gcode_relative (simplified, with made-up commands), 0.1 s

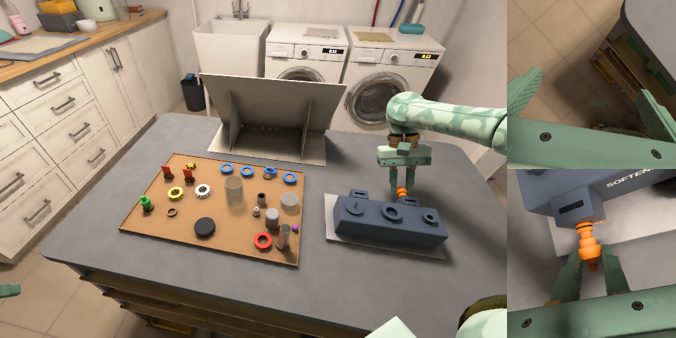R 356 -569 56, -48 7 -87, 59 77 -26, 24. L 475 363 80, 42 0 -91, 0 -100 0, 110. Base. Head -25 44. Camera 162 -35 523, 65 -30 -70, -42 -91 0

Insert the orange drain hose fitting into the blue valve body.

T1 G91 G1 X-1.6 Y1.6 Z0.5 A0.0 B0.0 C0.0 S15.8
